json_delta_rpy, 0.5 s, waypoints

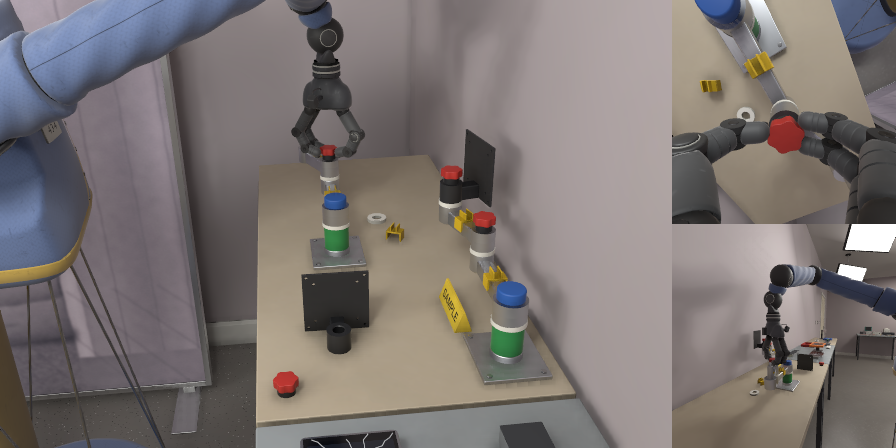R 697 97 165, -1 -2 -100, -79 62 -1, 29, tips 0 -27 158, 15 24 160, -15 26 160. Base. Camera 446 -1354 712, 16 88 -44, 98 -19 -3

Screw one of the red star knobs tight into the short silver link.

{"arm": {"position": {"x": -1.9, "y": 0.4, "z": -0.3}, "rotation": {"roll": 0.4, "pitch": -1.4, "yaw": -56.6}, "grip": 0.09, "thumb": {"thumb_x": 0.0, "thumb_y": 4.8, "thumb_z": -1.8}, "index": {"index_x": 0.0, "index_y": -3.9, "index_z": -1.0}, "middle": {"middle_x": 0.0, "middle_y": -7.0, "middle_z": -3.0}}, "base": {"forward": -0.1, "left": 0.0, "turn_left": 0.0}}
